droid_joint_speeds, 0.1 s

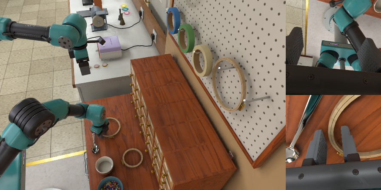R joints -34 60 97 -28 38 -72, 585 119 20, 0 0 -100, 76 65 0, 27. L joints -21 20 82 -19 85 24, 581 209 453, 0 0 -100, 0 -100 0, 94. Camera 580 -591 1072, 23 64 -73, 94 -33 1

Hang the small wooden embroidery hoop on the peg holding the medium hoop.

[0.01, 0.02, 0.01, -0.02, -0.02, 0.02, 0.71, 0.00, 0.00, 0.00, 0.00, 0.00, 0.00, 0.00]
